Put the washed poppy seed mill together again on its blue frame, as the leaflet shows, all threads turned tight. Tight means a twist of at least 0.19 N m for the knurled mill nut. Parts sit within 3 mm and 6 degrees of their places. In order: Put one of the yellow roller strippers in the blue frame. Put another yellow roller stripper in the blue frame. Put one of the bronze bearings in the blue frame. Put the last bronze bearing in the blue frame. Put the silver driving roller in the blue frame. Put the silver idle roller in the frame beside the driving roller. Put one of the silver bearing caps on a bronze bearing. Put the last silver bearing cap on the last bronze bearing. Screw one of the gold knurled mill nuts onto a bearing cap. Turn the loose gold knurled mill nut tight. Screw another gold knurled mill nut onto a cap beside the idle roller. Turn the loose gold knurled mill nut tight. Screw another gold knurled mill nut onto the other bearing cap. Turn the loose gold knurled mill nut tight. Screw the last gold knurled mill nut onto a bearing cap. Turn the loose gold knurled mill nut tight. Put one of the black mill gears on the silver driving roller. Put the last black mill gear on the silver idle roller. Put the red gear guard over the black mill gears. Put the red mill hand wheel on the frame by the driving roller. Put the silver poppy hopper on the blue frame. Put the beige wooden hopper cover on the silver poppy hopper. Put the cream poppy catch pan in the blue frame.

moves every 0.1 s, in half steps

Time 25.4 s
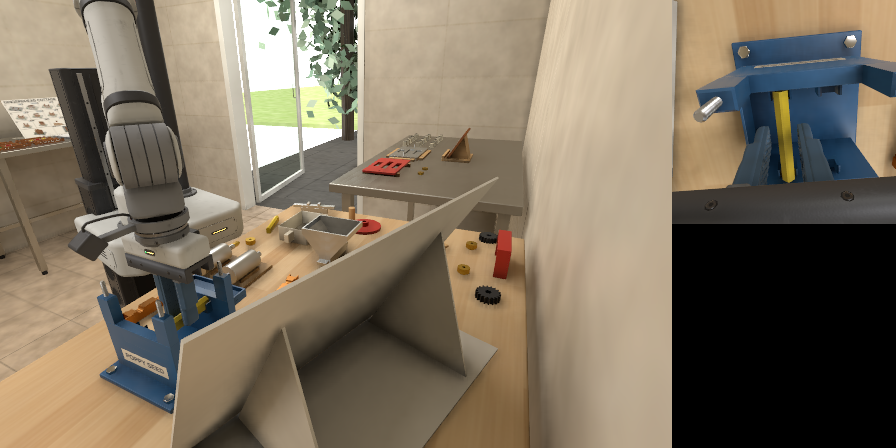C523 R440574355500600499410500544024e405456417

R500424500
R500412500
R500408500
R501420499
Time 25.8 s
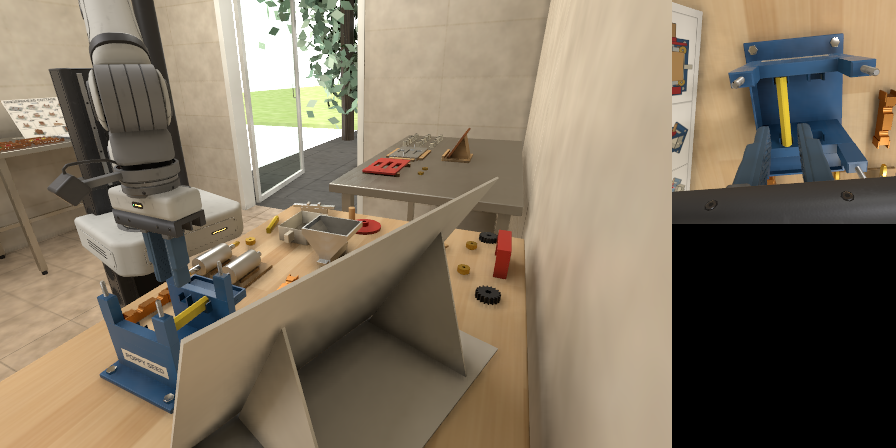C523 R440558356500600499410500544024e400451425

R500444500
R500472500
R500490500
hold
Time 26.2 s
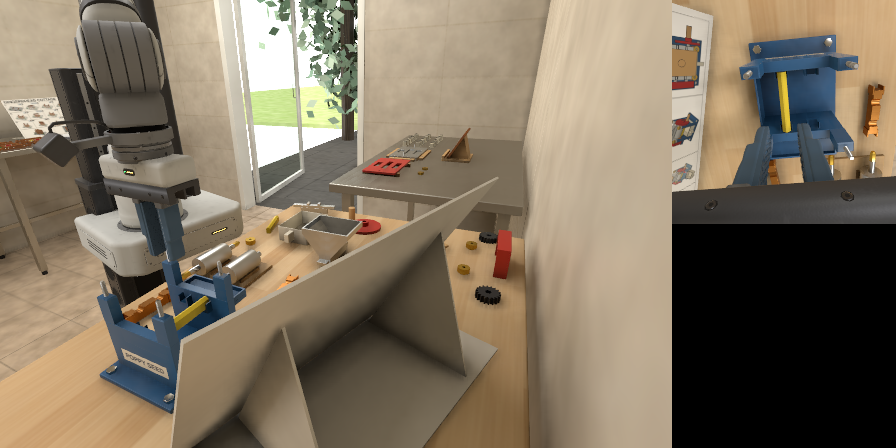C523 R440550356500600499410500544024e399450428

hold
hold
B500500503
B501500512
B502500526
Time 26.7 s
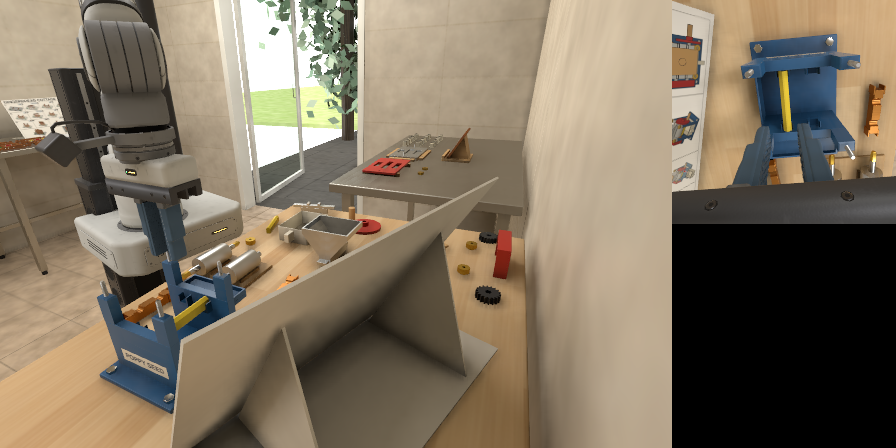C523 R441550356500600499410500543024e399450428

R501500501 B502500543
B503501560
R501500501 B504501576
R504500501 B505502589
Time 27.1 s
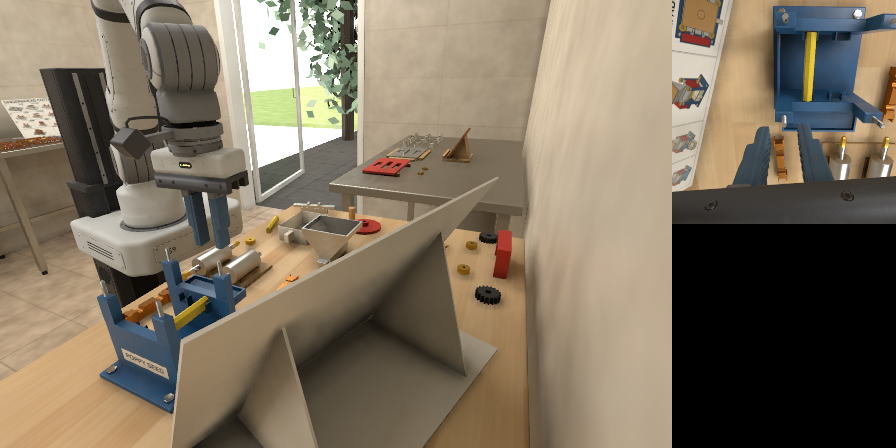C523 R455550365500600499405500532024e404450430

B505503600
R500498503500498500500 B506505607
B507506611
R504502502 B506506610
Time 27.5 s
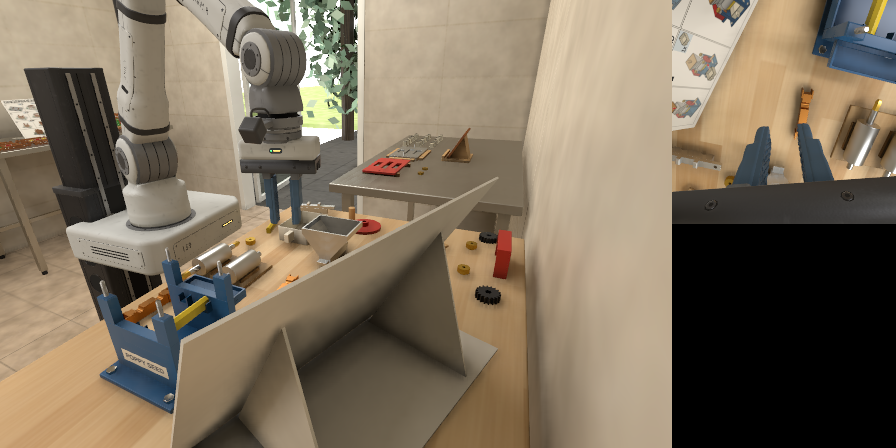C523 R479550385500600499400500509024e413450437

B505508607
B505512593
B504513581
R499500496 B502512572
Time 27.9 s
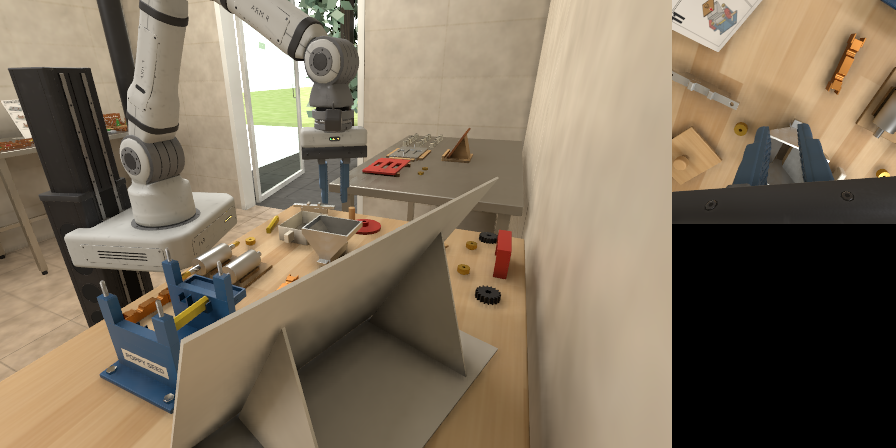C523 R496550409500600499401500487024e421450446

R492496494 B503516555
B501517539
R497500497500502500500 B501517527
B499518510
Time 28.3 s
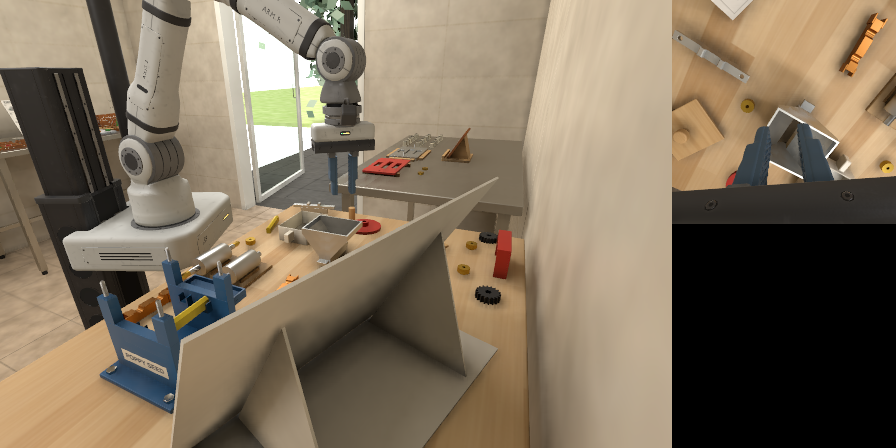C523 R499550417500600499402500481024e424450450

B493518490
R497500497 B484518470
B475517456
B469516445
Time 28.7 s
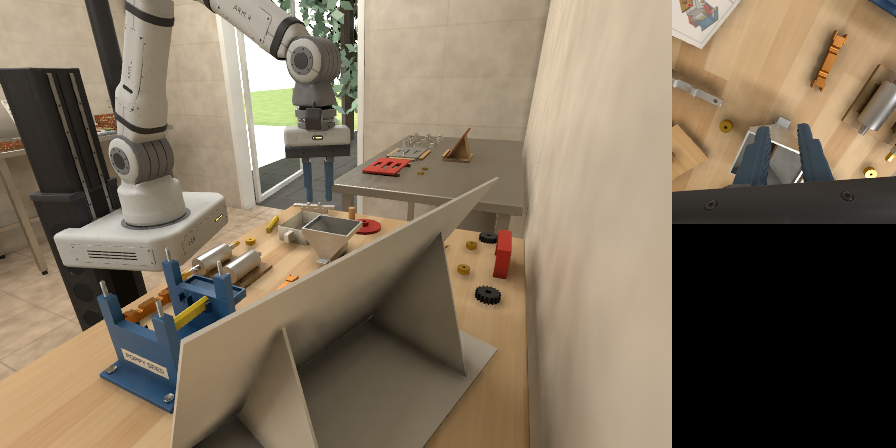C523 R485550406500600499400500491024e415450447

R499500498 B466515435
B465514428
B467513426
B471511431
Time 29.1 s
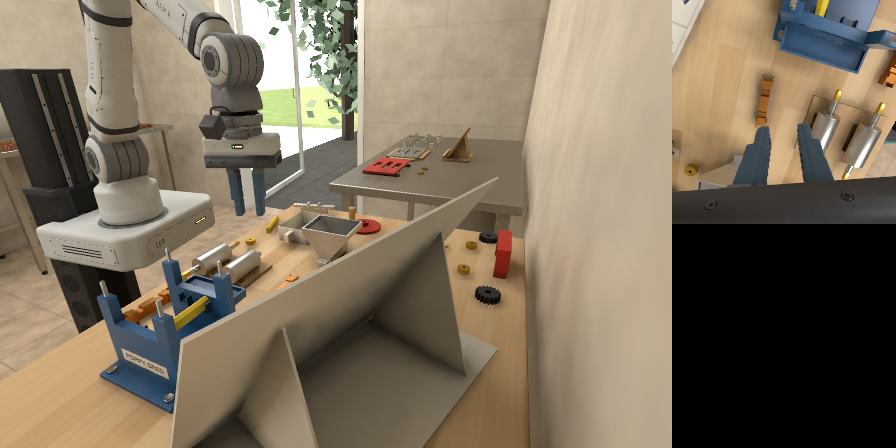C523 R456550389500600499400500510024e395450443

B478510444
B486510462
R502500503 B495511482
R505500504
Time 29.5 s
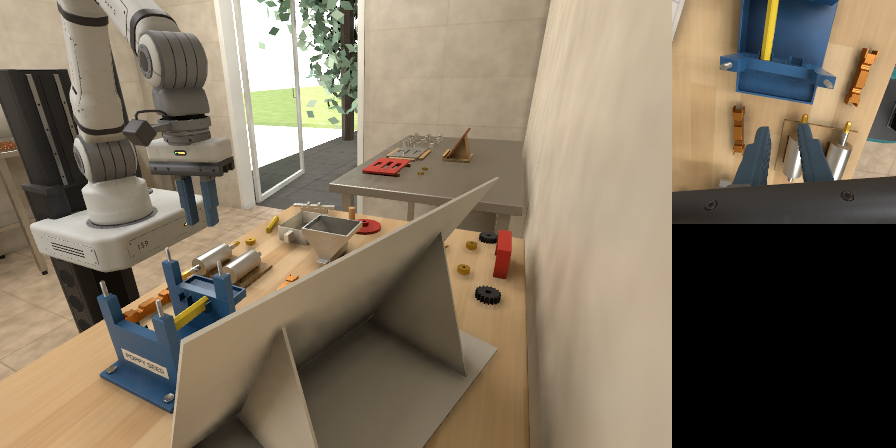C523 R443550382500600499402500518024e384450440

hold
hold
hold
hold
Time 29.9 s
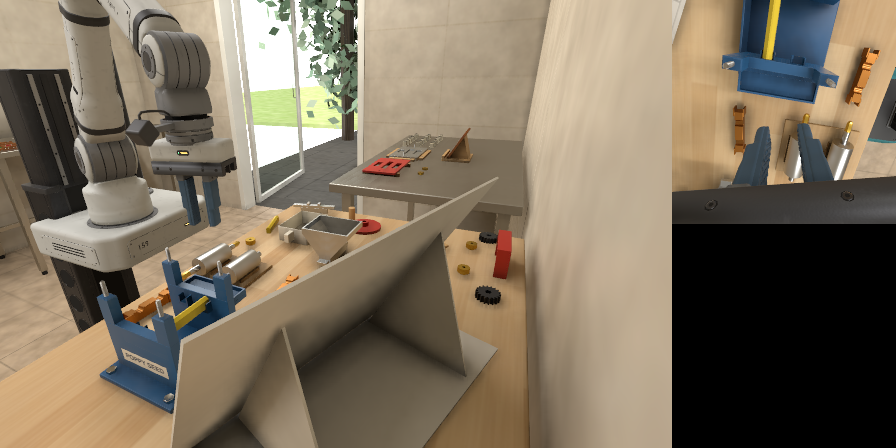C523 R443550382500600499402500518024e385450440

R501506521 B500500500
R501510545
R502516575
R503522596500498500512
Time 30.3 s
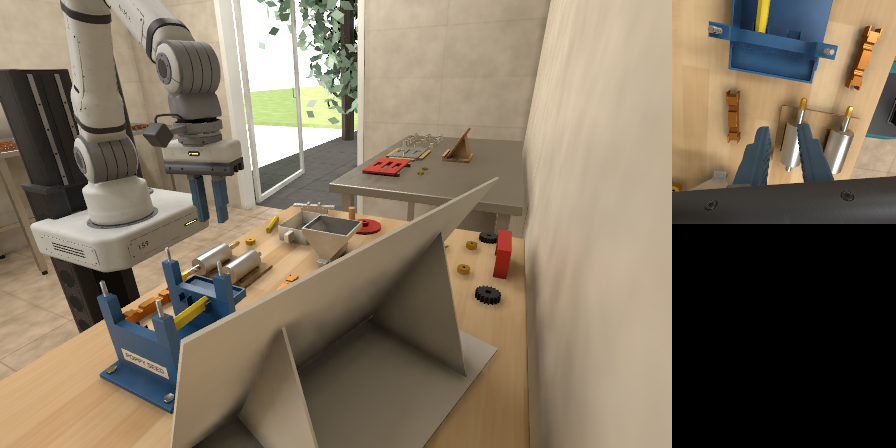C523 R444553392500600499402500518024e384448444

R503524610
R503524615500496500500
R503524618
R505526617503496501500
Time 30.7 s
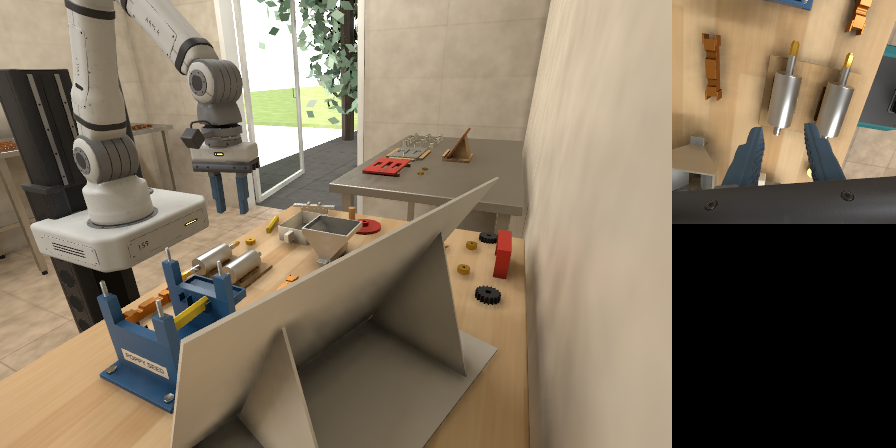C523 R446558415500600498401500516036e381446453

R505526617
R505528617502498499500
R503528618502498499500
R505530617502496499500
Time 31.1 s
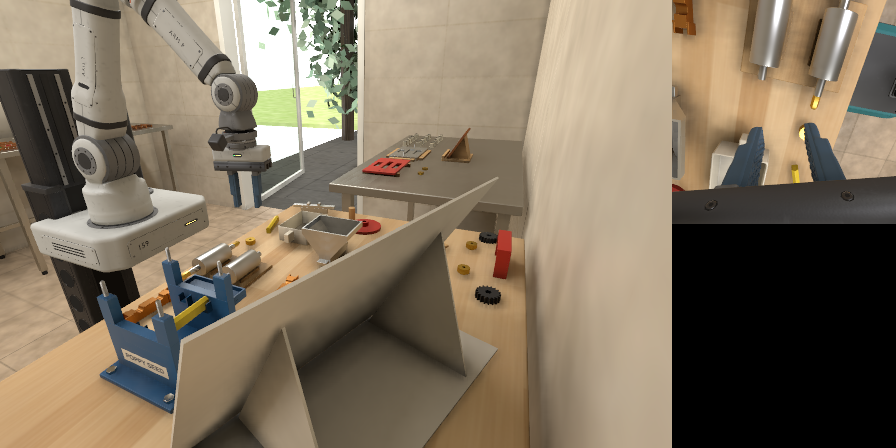C523 R447564439500600499401500514036e381445460

R505532614
R505534614503496501500
R503536615
R504540612502498499500
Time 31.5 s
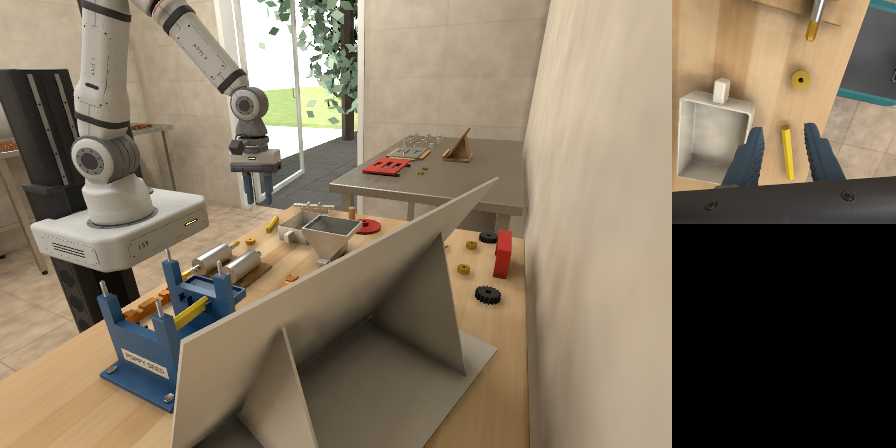C523 R448571462500600499401500512036e384445466

R504550605502498499500
R504556593
R503556563
R502550532
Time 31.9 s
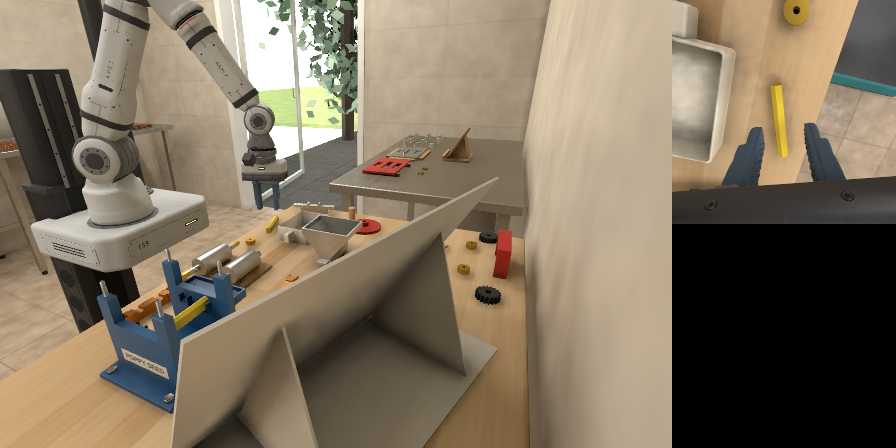C523 R449582478500600499401500511036e393448473

R501530509
R501512502
hold
hold
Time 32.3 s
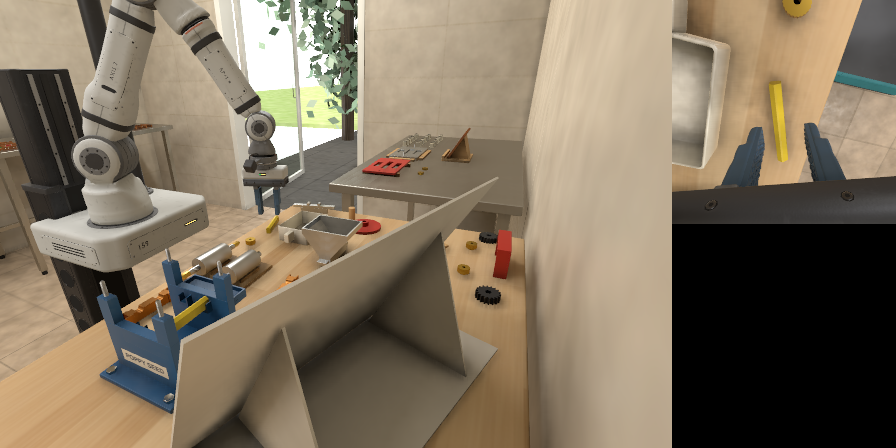C523 R450584479500600500401500511036e397450474

R506510501
R508522502
R508536502
R504540502
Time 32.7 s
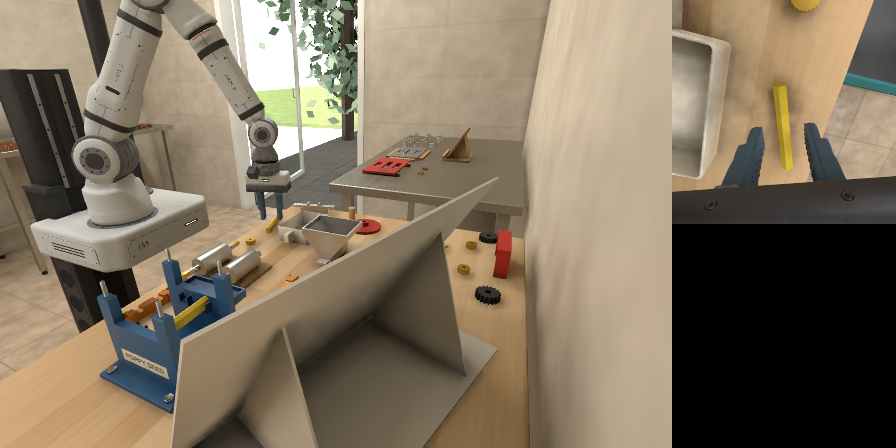C523 R451590479500600500401500511036e401452474

R500534500
R500524500
R500514500
hold
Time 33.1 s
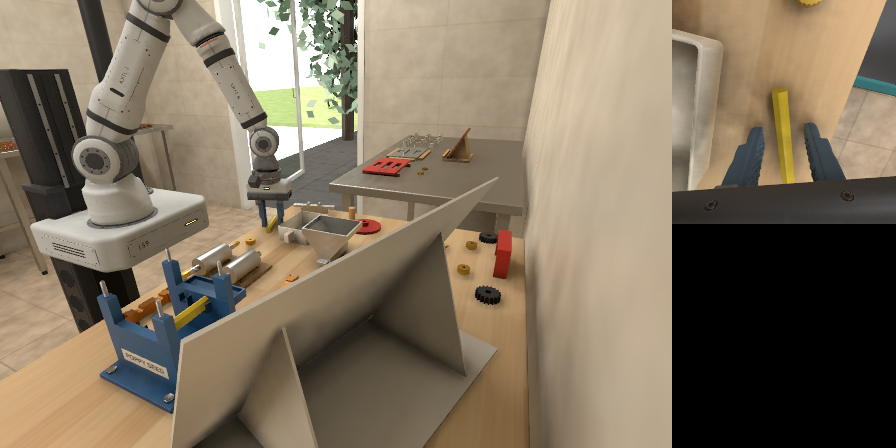C523 R451594479500600500401500511036e406455475

hold
R499498498498500501464
hold
R500500500500500500500
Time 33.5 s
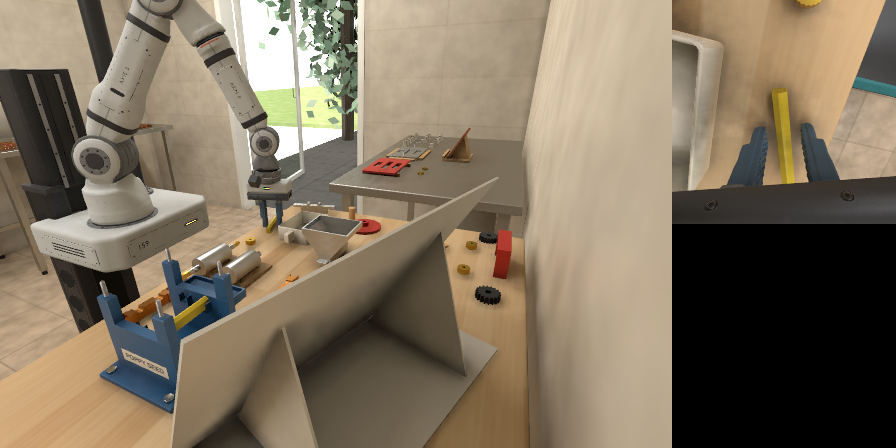C523 R451594479500600500401500511025e406455475

hold
hold
hold
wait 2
R499482498
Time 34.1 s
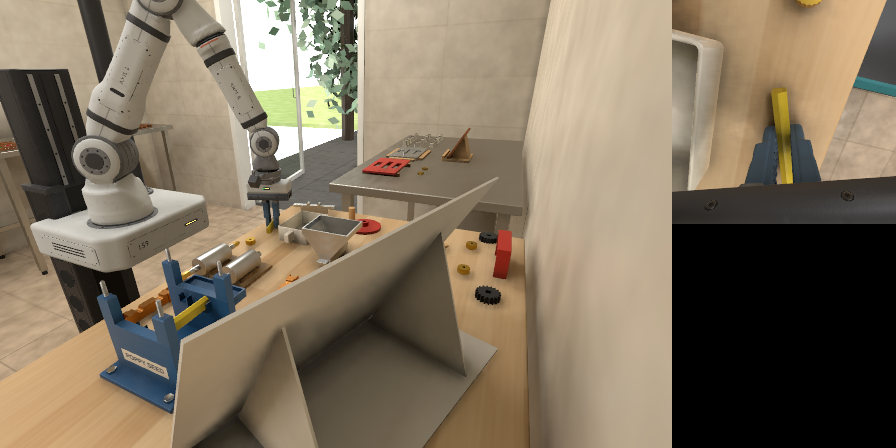C523 R451594479500600500401500511011e406455475

R498462494
R496442472500502500500
R492434448500504500500
R490432423500506500500
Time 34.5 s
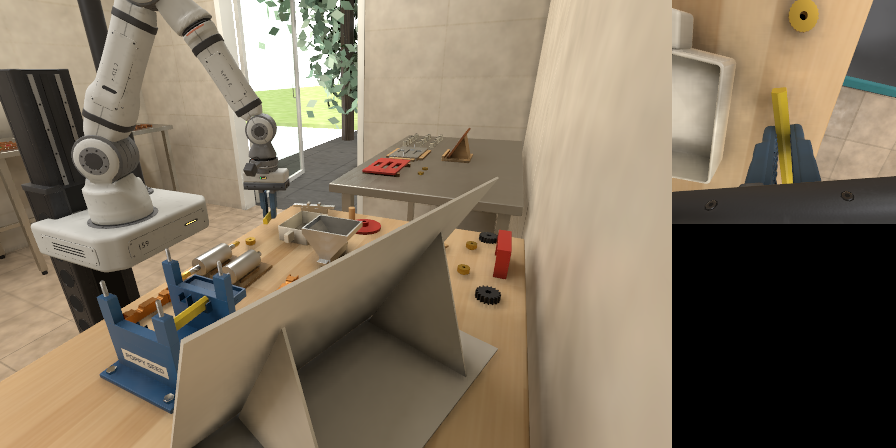C523 R450584474500600500401500512011e397450471

R487436411500508500500
R486442402498508501500
R486446399498508501500
R485448397498508501500
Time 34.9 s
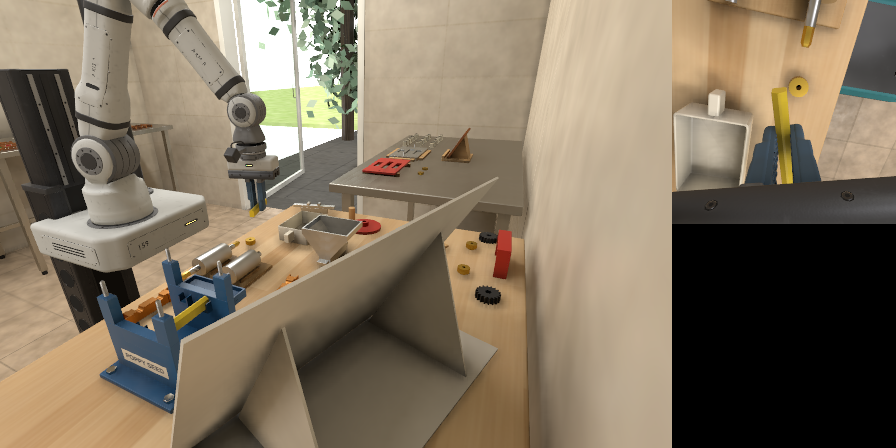C523 R447572455500600500402500517011e385445465

R485450397498510501500
R486454394498510501500
R486456394498508501500
R485460393500508500500
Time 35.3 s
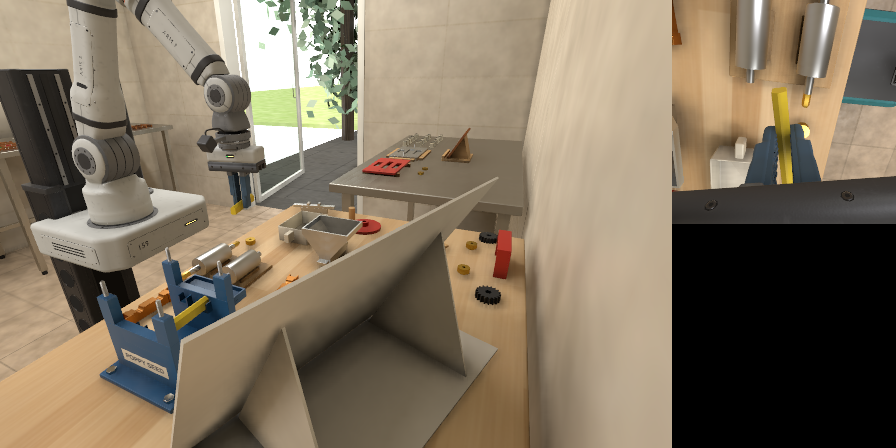C523 R443562434500600501403500524011e378444460

R485462393500508500500
R485464390498510501500
R487468389498510501500
R486472387498508501500
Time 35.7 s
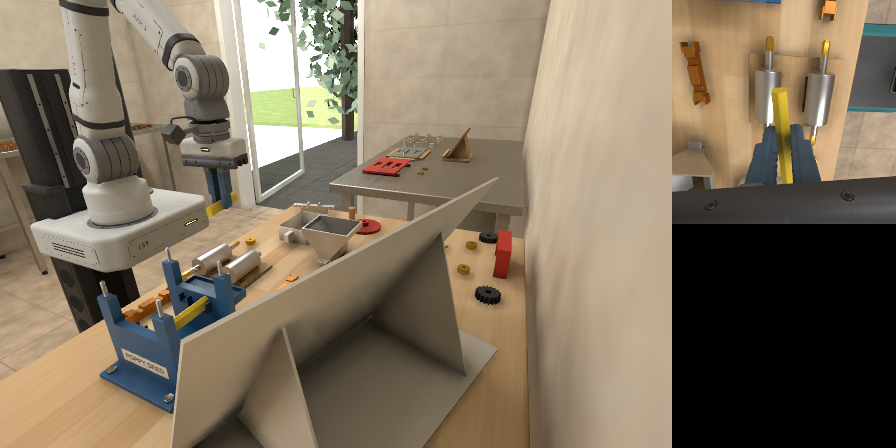C523 R440555412500600501405500530011e376444455

R485476386497508499500
R485482386497508499500
R483488387498510501500
R482496385498510501500
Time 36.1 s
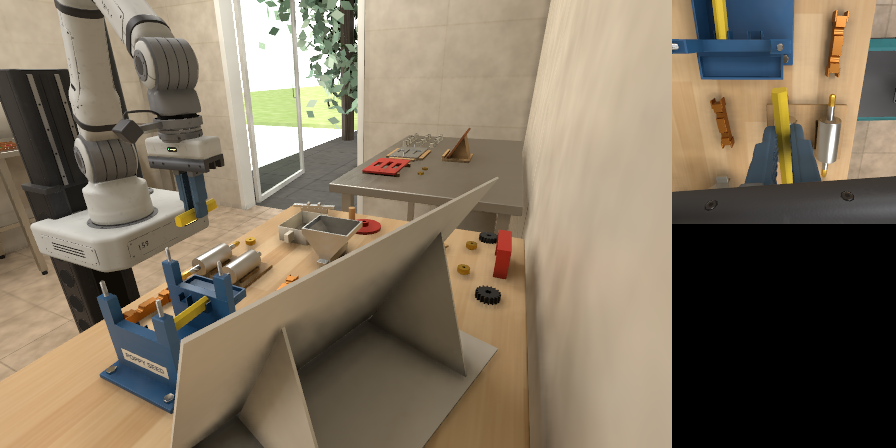C523 R436550390501600500407500536011e378446446

R485506386498510501500
R485524390500508500500
R486544399500508500500
R488568419
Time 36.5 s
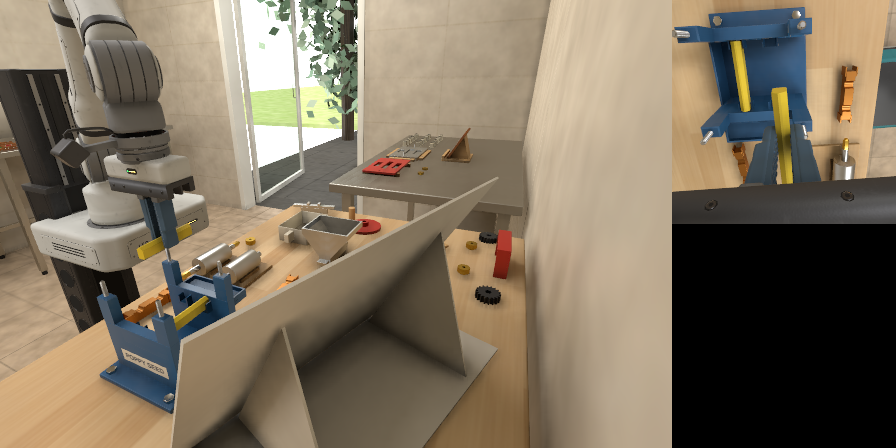C523 R432555368500600501409500542011e383452432

R492582443497504499500
R496576472
R498558489
R500530500
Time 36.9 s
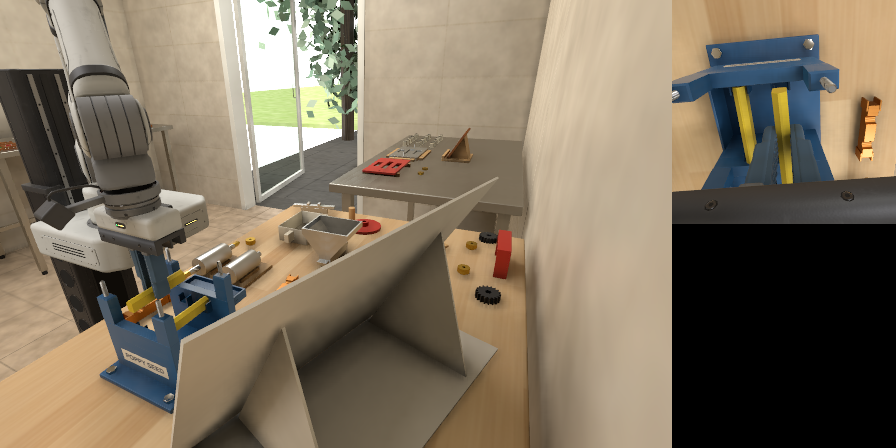C523 R431569360500600500410500543011e387458423

hold
hold
hold
R501504502512500497500
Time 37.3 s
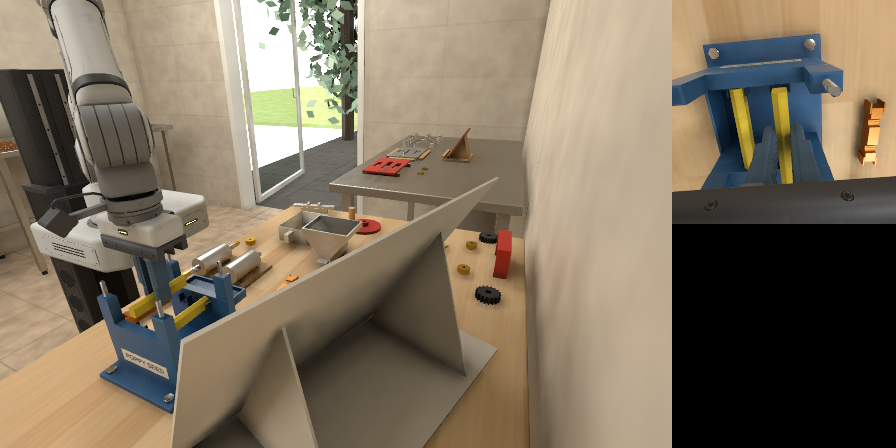C523 R431570360501600500410500543011e388459422

R501508504523500492500
R501514502521500491500
R501514502
R500512500
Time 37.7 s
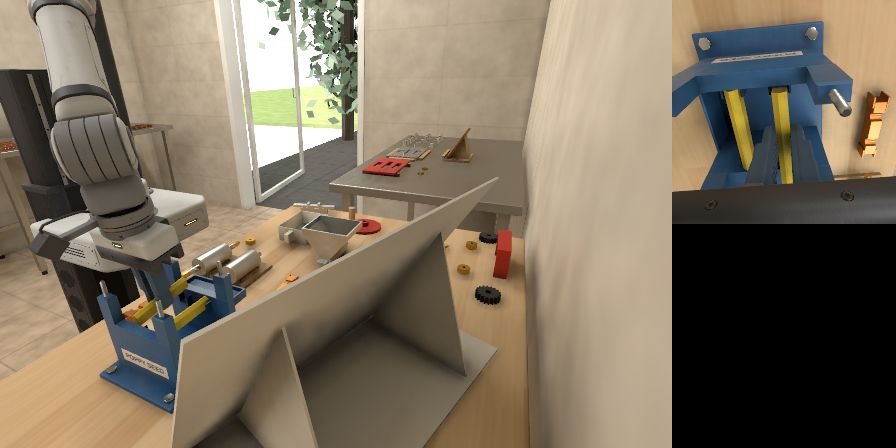C523 R431573361505599511410500543011e388461418

R497508495
R496506493496500501500
R498506497491500504500
R499510498486500507500
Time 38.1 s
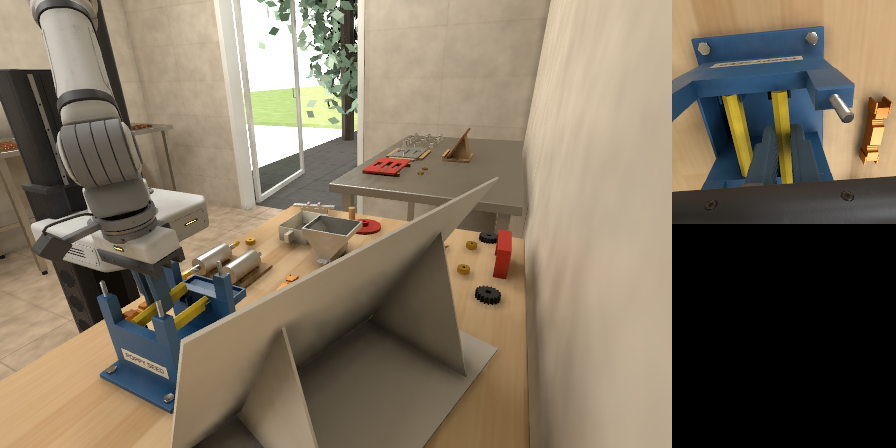C523 R431574360503600507410500543011e388462418

R501514497482500509500
R499518498487500506500
R500518500
R498512501
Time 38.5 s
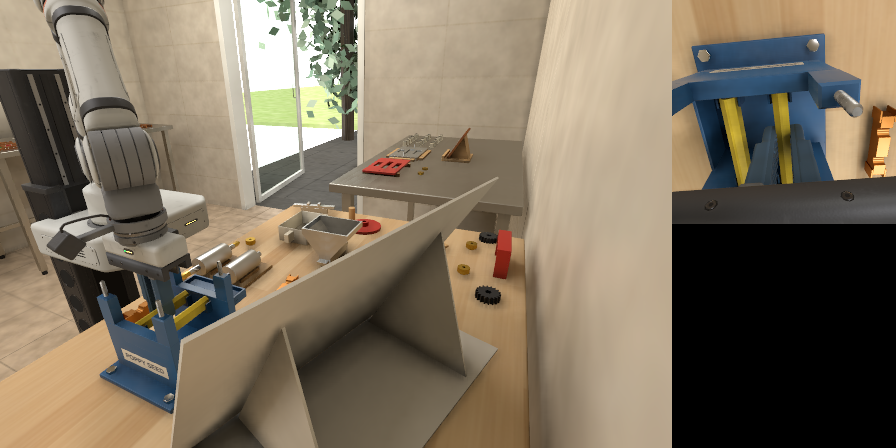C523 R431577360500600500410500543011e390461419

hold
R500506500500500500500
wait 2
R500506500500500500513
hold
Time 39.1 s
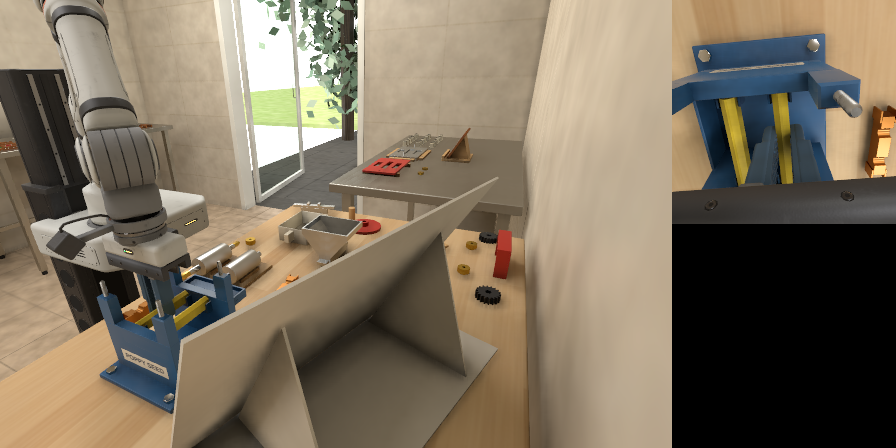C523 R431577360500600500410500543011e390461419

hold
hold
hold
R499498503
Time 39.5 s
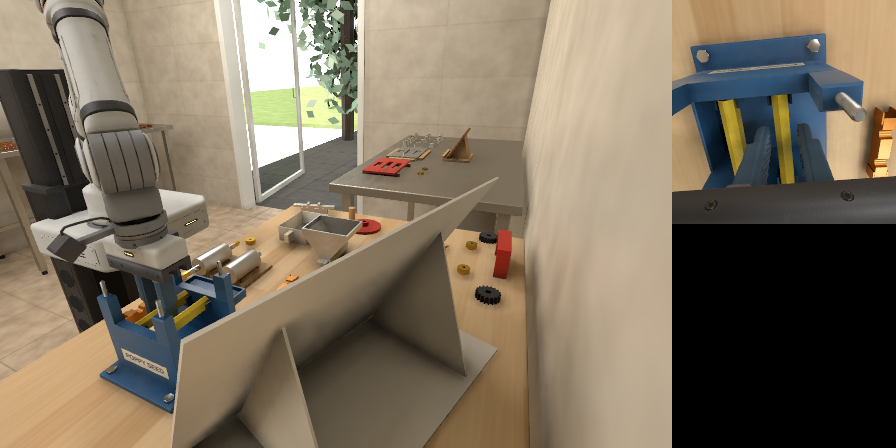C523 R431578360500600500410500543024e390462419

hold
hold
hold
R500480500
R500458500
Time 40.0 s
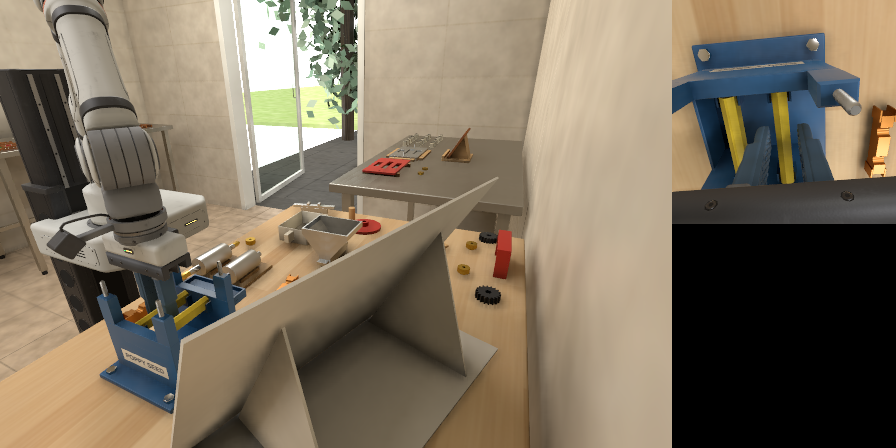C523 R431576360500600500410500543024e389461420

R503432501
R505418504500500500514
R516406513
R530404528
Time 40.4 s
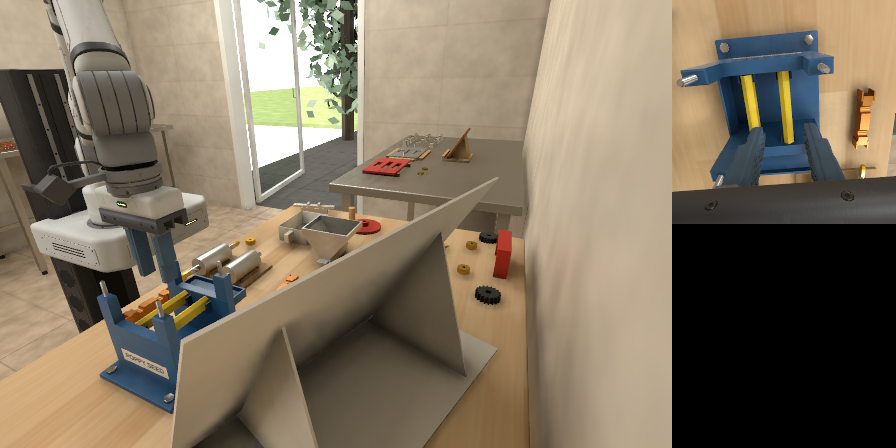C523 R433559362500600499410501543038e386456426

R552426550501498502500
R569460565
R577500574
R577528574500498500500
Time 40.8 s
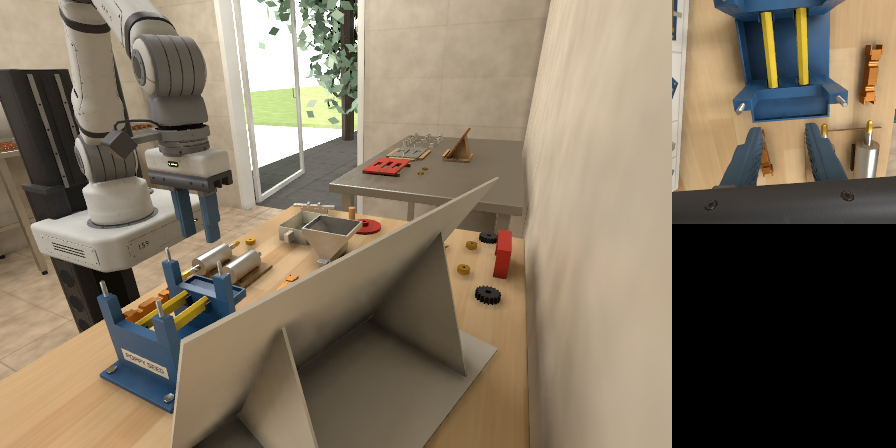C523 R447553374499600500409499542038e388453434

R573550572
R571562568502498499500
R566570564502498499500
R558578560
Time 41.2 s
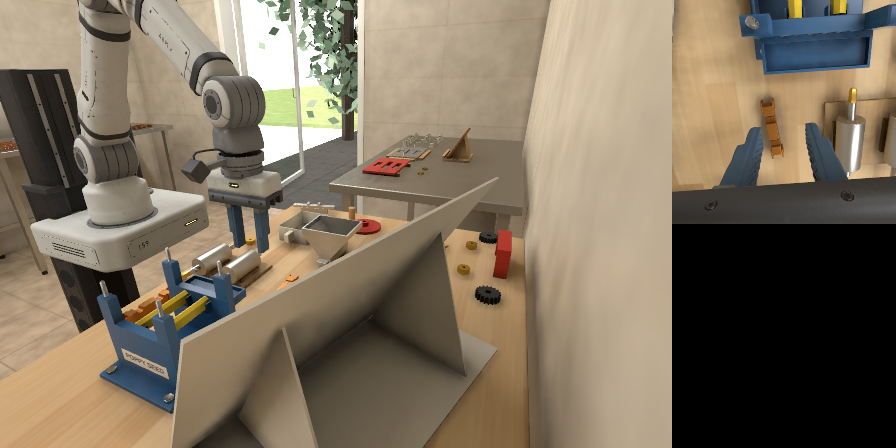C523 R461565388499600500409499541038e398457435

R550584551499498498500
R542586542
R528572527
R513554513
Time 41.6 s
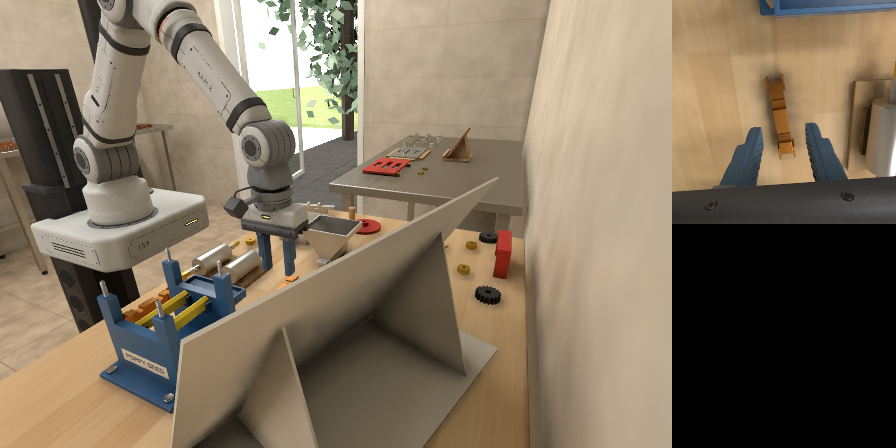C523 R469581395500600500409500540038e408464435

R502528503
hold
R500500500
hold
hold
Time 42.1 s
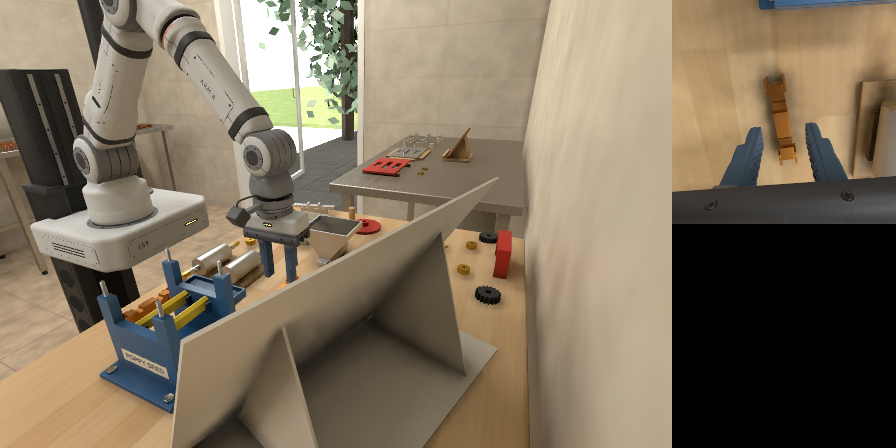C523 R469584395500600500409500540038e410465434

R502510499502494499500
R503522498503488501500
R502534496501490502500
R502540499
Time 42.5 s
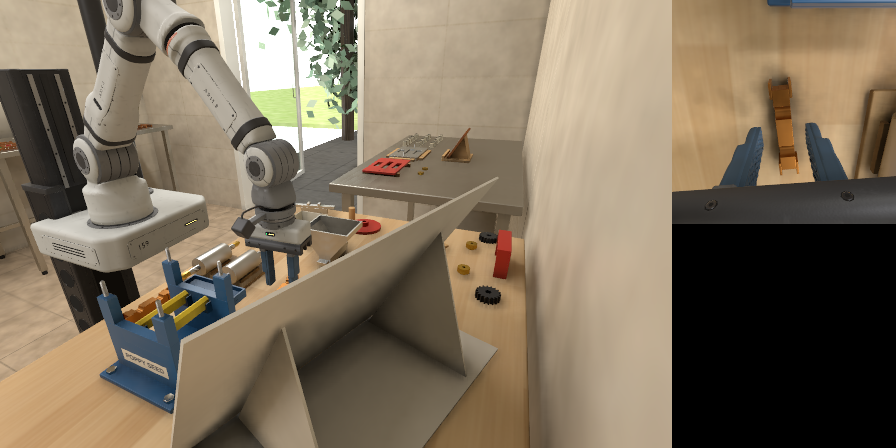C523 R470589394499600501406499535038e412468432

R498536501
R498526501
hold
R500504500
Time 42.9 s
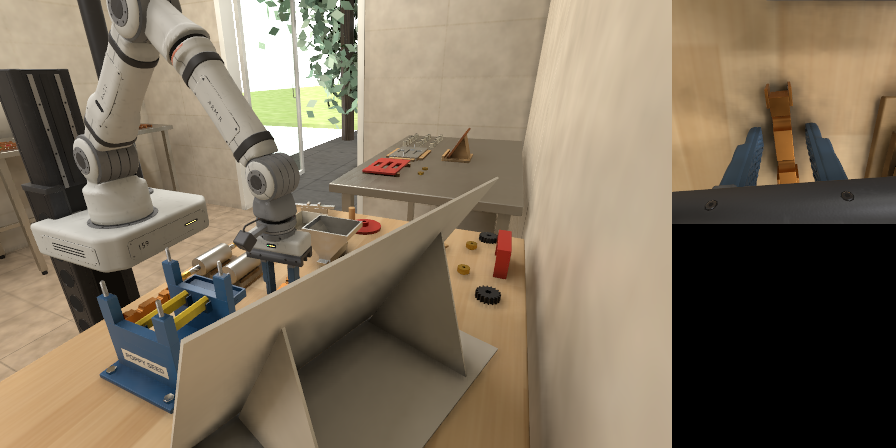C523 R469593395500600500406499535038e414470431

hold
R500500500500498500462
hold
hold
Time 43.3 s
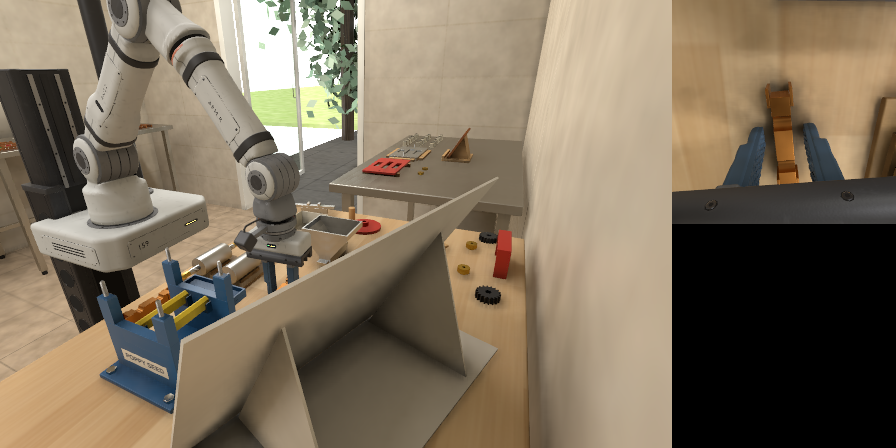C523 R469593395500600500406499534030e415470431

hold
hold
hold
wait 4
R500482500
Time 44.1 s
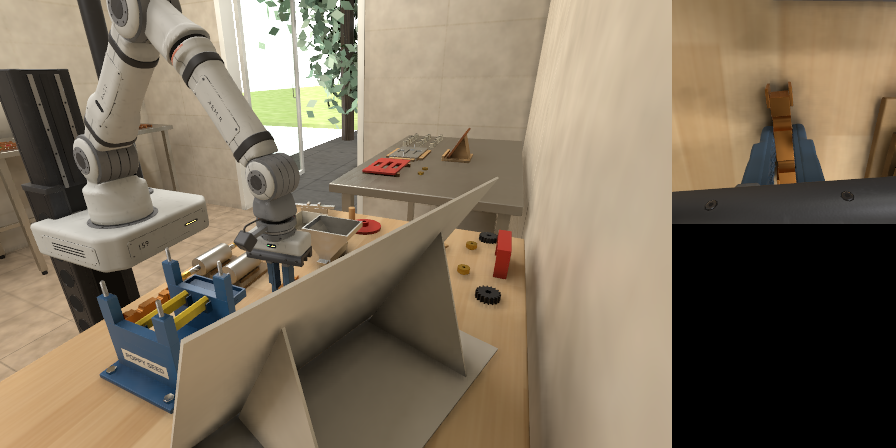C523 R470593395500600500406500534015e415470431

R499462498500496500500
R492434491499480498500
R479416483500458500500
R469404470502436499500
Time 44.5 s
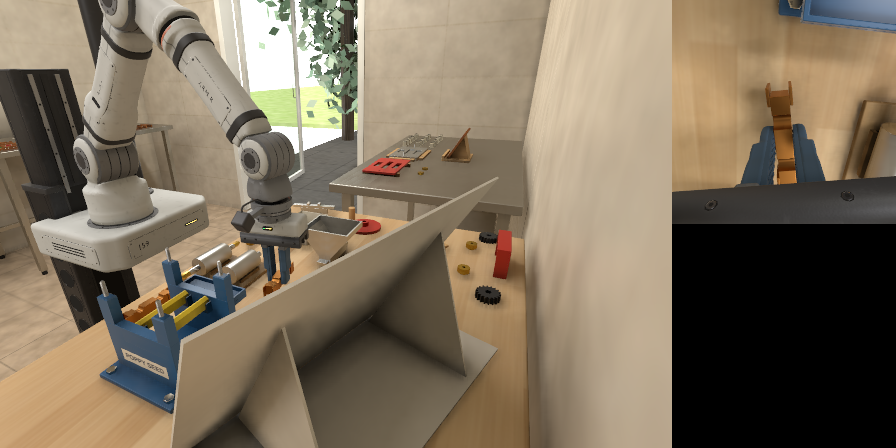C523 R468582393500600500402500521016e409465433

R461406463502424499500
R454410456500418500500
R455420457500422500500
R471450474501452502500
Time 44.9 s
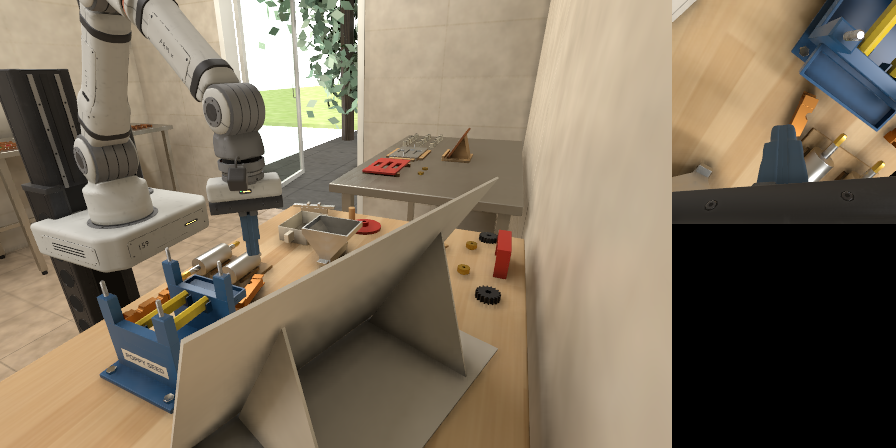C523 R459564385501600500406501467000e397457435

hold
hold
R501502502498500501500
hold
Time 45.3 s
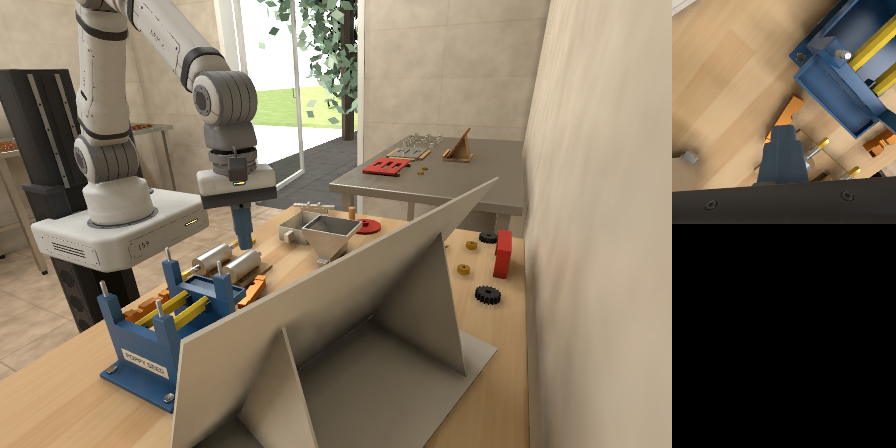C523 R458562384500600500408500460000e396457435

R500500500
hold
R499504503500504500500
R497514509500510500500
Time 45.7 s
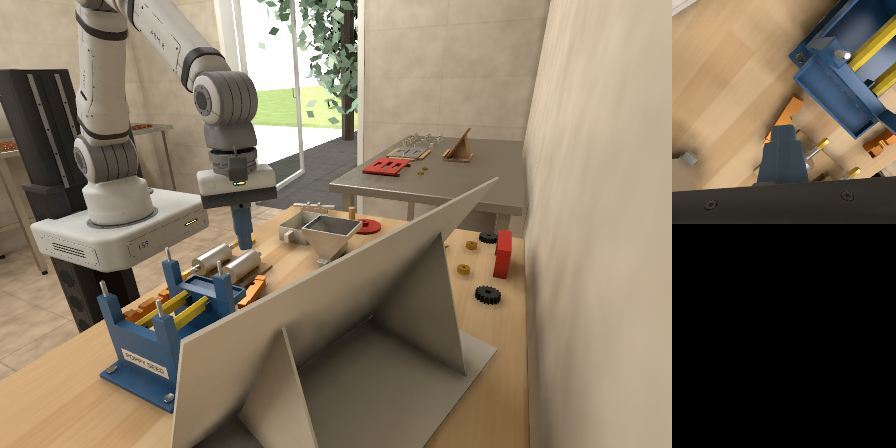C523 R458562384500600500408500461000e397457435

R494532520500526500531
R490548533500550500500
R487562539500568500500
R487570539500574500500
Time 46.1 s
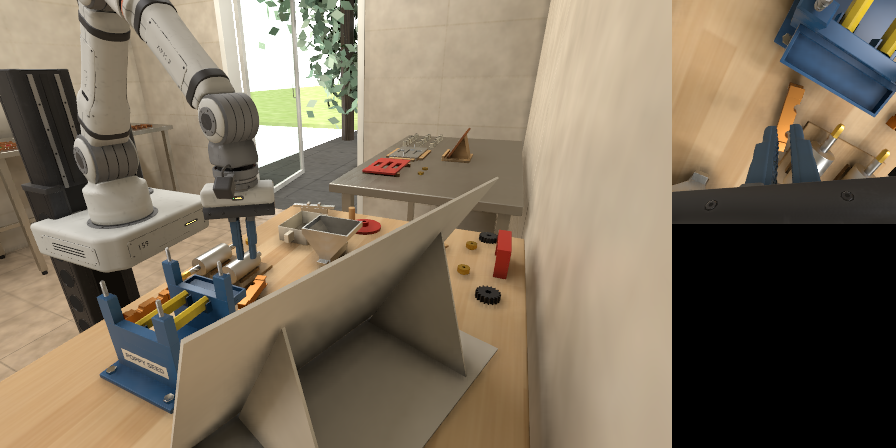C523 R456571390500600500400500490015e398457435

R491568530500564500500
R495556518500540500500
R497538507500516500500
R498518501
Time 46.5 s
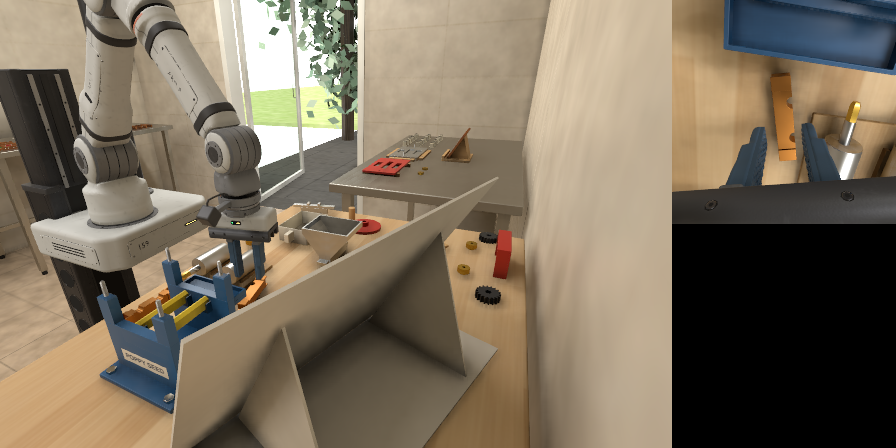C523 R455583394500600500402500521031e402460434

hold
hold
hold
R500512500499500498500
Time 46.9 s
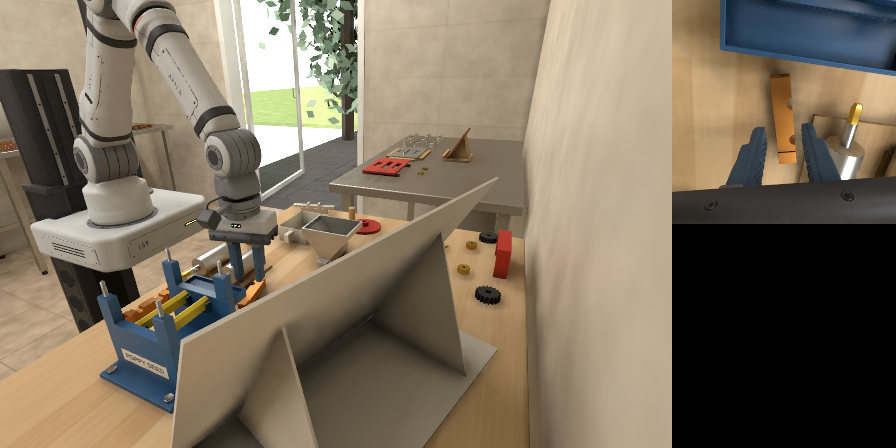C523 R455583394500600500402500521031e402460434

R500526500
R498542501
R500546500
R500540500
